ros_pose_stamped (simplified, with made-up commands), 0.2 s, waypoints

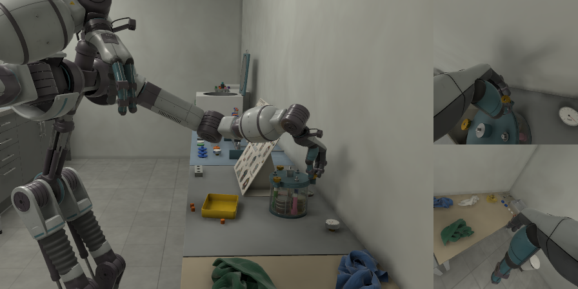R 460 -388 1297, -1 1 -100, 75 -66 -1, 119, tips 21 -14 152, 30 130 154, 6 130 155. L 892 259 967, 1 0 -100, -45 -89 0, 19, tips 22 -40 153, 33 -78 154, 9 -79 154. Base. Camera 953 -1176 1417, -29 93 -24, 95 30 1
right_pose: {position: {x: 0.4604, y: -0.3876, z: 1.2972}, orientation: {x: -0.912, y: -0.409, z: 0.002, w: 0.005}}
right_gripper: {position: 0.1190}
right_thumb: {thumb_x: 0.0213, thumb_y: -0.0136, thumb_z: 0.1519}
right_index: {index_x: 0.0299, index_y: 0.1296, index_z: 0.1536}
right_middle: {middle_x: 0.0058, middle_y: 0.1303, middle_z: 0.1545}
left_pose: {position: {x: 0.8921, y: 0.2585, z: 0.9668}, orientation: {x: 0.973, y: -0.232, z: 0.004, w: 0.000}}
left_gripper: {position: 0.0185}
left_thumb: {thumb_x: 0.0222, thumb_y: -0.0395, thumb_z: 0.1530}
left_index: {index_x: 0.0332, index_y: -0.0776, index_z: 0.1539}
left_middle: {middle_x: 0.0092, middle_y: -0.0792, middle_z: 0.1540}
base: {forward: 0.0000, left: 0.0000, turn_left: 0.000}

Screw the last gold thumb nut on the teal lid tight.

right_pose: {position: {x: 0.4599, y: -0.3864, z: 1.2981}, orientation: {x: -0.912, y: -0.409, z: 0.002, w: 0.004}}
right_thumb: {thumb_x: 0.0212, thumb_y: -0.0135, thumb_z: 0.1519}
right_index: {index_x: 0.0300, index_y: 0.1295, index_z: 0.1536}
right_middle: {middle_x: 0.0057, middle_y: 0.1302, middle_z: 0.1545}
left_pose: {position: {x: 0.8913, y: 0.2606, z: 0.9673}, orientation: {x: 0.884, y: -0.467, z: 0.003, w: 0.001}}
left_gripper: {position: 0.0035}
left_thumb: {thumb_x: 0.0221, thumb_y: -0.0504, thumb_z: 0.1496}
left_index: {index_x: 0.0325, index_y: -0.0732, index_z: 0.1527}
left_middle: {middle_x: 0.0091, middle_y: -0.0745, middle_z: 0.1524}
base: {forward: 0.0001, left: 0.0000, turn_left: 0.000}
